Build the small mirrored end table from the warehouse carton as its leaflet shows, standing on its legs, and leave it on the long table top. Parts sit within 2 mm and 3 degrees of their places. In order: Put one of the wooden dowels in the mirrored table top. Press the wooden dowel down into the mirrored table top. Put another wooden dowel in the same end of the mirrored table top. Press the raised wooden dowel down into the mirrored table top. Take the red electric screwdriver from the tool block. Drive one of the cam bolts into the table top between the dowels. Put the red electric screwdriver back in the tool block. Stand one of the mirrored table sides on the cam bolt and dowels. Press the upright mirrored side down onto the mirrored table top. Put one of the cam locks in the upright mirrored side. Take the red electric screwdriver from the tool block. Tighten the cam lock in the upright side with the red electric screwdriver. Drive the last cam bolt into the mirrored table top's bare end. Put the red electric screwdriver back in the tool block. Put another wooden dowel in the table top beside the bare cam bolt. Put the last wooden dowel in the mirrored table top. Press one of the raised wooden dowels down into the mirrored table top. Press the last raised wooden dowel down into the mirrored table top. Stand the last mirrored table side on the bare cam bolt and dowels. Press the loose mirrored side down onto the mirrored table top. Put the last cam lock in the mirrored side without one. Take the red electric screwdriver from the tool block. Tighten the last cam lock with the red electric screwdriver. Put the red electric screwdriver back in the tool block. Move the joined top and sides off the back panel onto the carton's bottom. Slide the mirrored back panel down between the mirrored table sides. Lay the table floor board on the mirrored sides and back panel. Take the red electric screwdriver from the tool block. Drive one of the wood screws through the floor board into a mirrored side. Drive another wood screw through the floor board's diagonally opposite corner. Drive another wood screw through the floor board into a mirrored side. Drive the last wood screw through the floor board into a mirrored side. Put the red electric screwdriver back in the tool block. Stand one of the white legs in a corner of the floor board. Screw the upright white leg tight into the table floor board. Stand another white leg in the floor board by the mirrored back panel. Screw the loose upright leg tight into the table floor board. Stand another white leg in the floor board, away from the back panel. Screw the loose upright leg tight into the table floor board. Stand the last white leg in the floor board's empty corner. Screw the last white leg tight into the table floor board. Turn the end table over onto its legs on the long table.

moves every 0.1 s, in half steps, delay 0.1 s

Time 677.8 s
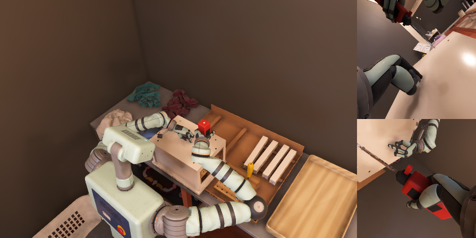C543 R512736477567526569428500570013t511519606i519550600m504540597e548750386 L488780502545588483418548531000t518463567i514459605m505463562e381775518

R498510499e499518502 Li501503499
R498512499
R498512499 Li501504499
R499510497
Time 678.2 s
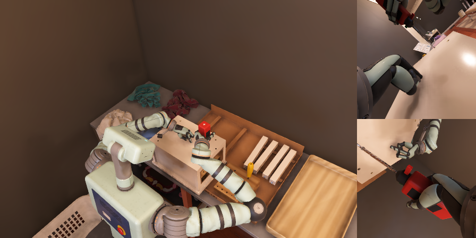C543 R512739477567526569428500570013t511519606i519550600m504540597e548754386 L488780502545588483418548531000t518463567i515459605m505463562e381775518

R499508497
R498504499 Li500503499
R498500499
hold
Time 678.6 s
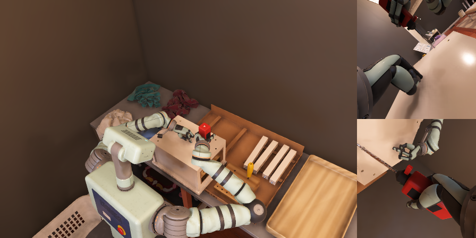C543 R512741477567526569428500570013t511519606i519550600m504540597e548755386 L488780502545588483418548531000t518463567i515460604m505463562e381775518

hold
hold
hold
R498500499
R498506499
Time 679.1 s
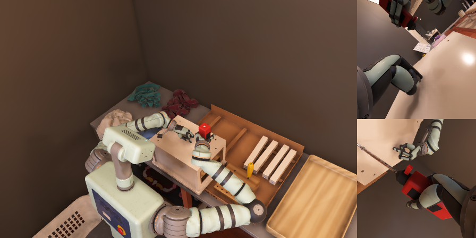C543 R512741477567526569428500570013t511519606i519550600m504540597e548755385 L488780502545588483418548531000t518463567i514460605m505463562e381775518

R498510499
R498514499
R500516500
R504516502
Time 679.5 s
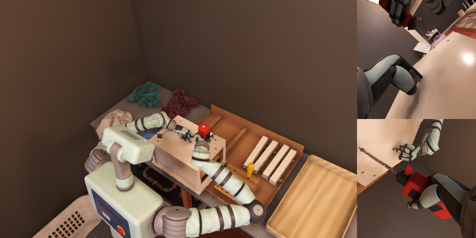C543 R512741477567527569428500570013t509520606i519550600m504540597e548756385 L487780502545588483418548531000t518463567i514460605m505463562e381775518

R504518502
hold
hold
hold
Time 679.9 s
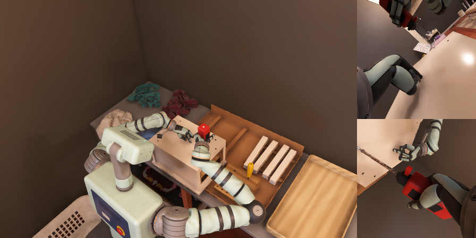C543 R511742477567528569428499570013t509520606i518550600m504540597e548756385 L487780502545588483418548531000t518463567i514459605m505463562e381775518

R504518500
hold
hold
R502516501
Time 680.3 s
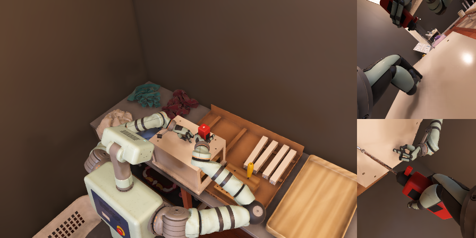C543 R512742477567528569428499570013t509520606i518550600m504540597e548756385 L487780502545588483418548531000t518463567i514459605m505463562e381775518

R502516501
R502516501
R502518501 Li500504499
hold
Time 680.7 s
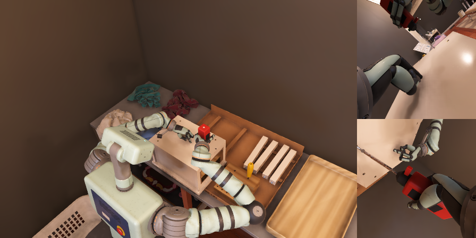C543 R512743477567528569428499570013t509520606i518550600m504540597e548757385 L487780502545588483418548531000t518463567i514460605m505463562e381775518

hold
hold
R504518500
hold
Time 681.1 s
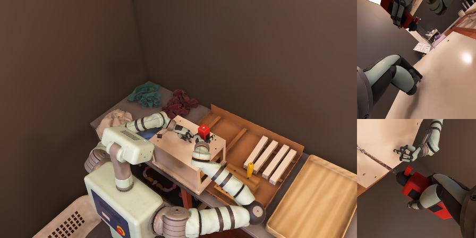C543 R512743477567528569428499570013t509520606i518550600m504540597e548757385 L487780502545588483418548531000t518463567i514460605m505463562e381775518

hold
R504518502
hold
hold
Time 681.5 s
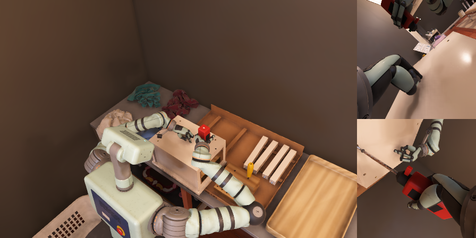C543 R512743477566528569428499569013t509520606i518550600m504540597e548757385 L487780502545588483418548531000t518463567i514460605m505463562e381775518

R502518501500502496500
hold
R504518500
R504518500
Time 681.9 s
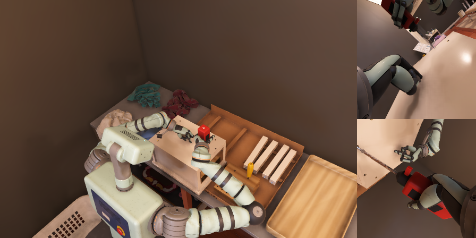C543 R511744477567528569428499569013t509520606i518550600m504540597e548758385 L487780502545588483418548531000t518463567i514460605m505463562e381775518

hold
R504518502
R504518500
R504518500
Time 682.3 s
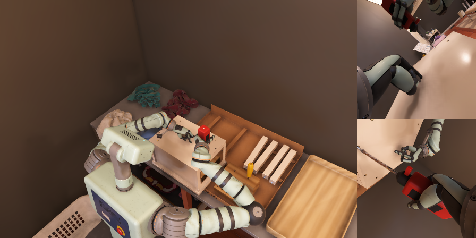C543 R511744477567528569428499569013t508520606i518550600m504540597e548758385 L487780502545588483418548531000t518463567i514460605m505463562e381775518

hold
R504518500
hold
R504518502
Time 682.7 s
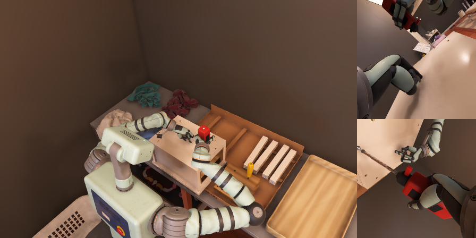C543 R511745477566528569428499569013t508520606i518550600m504540597e548758384 L487780502545588483418548531000t518463567i514460605m505463562e381775518

R504518502
R504518500
R504518500
hold
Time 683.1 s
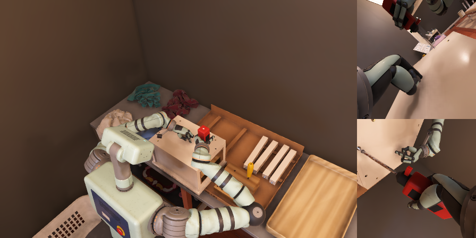C543 R511745477566528570428499569013t508520606i518550600m504540597e548758384 L487780502545588483418548531000t518463567i514460605m505463562e381775518

R504518500
hold
R504518500
hold
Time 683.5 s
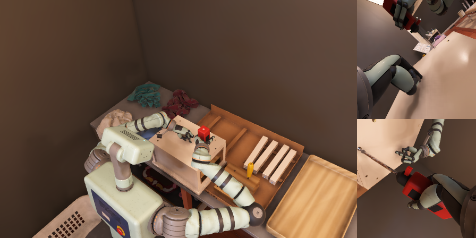C543 R511745477566528570428499569013t508520606i518550600m504540597e548759384 L487780502545588483418548531000t518463567i514460605m505463562e381775518

R505518503
hold
R504518500
R504518500
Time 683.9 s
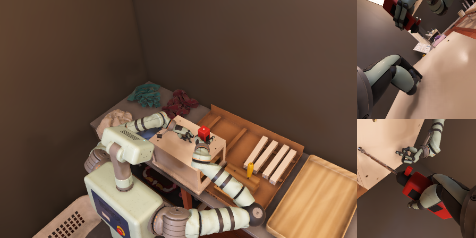C543 R511746477566528570428499569013t508520606i518550600m504540597e548759384 L487780502545588483418548531000t518463567i514460605m505463562e381775518

hold
R504518500
R504518500
hold
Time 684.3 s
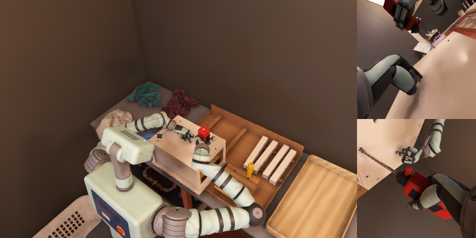C543 R511746477566528570428499569013t508520606i518550600m504540597e548759384 L487780502545588483418548531000t518463567i514460605m505463562e381775518

hold
R504518502
hold
R506518501
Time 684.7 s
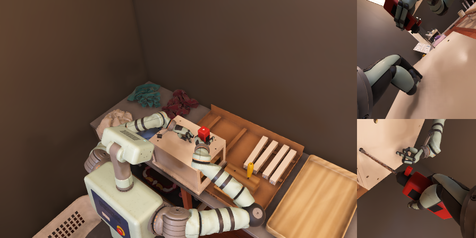C543 R511746477566528570428499569013t508520605i518550600m504540597e548759384 L487780502545588483418548531000t518463567i514460605m505463562e381775518

R506518501
Li501504498
R504520500
Li501505498
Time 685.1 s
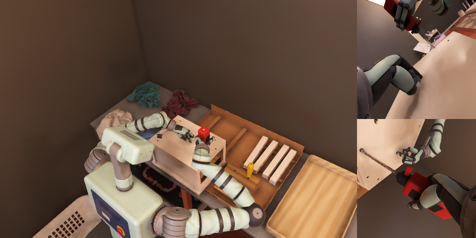C543 R511746477566528570428499569013t508520605i518550600m504540597e548760384 L487780502545588483418548531000t518463567i514460605m505463562e381775518

Li501504499
Li500502499
Li500504498
hold
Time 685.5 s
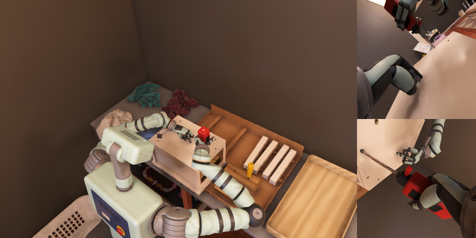C543 R511747477566528570427499569013t508520605i518550600m504540597e548760384 L487780502545588483418548531000t518463567i515460605m505463562e381775518

R504518500 Li501504498
R504518502 Li501504498
R504518502
hold
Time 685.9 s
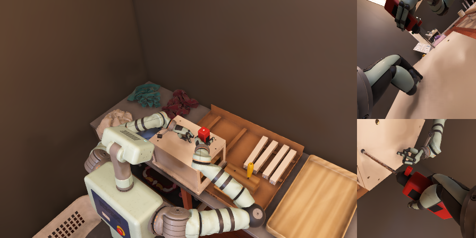C543 R511747477566528570428499569013t508520605i518550600m504540597e548760384 L487780502545588483418548531000t518463567i515462604m505463562e381775518

R506518501
R506520501
Li500503499
R504518502
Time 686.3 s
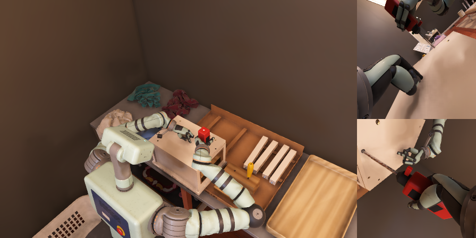C543 R511747477566528570427499569013t508520605i518551600m504540597e548760383 L487780502545588483418548531000t518463567i515462604m505463562e381775518

Li500502499
Li500501500
hold
R506514501
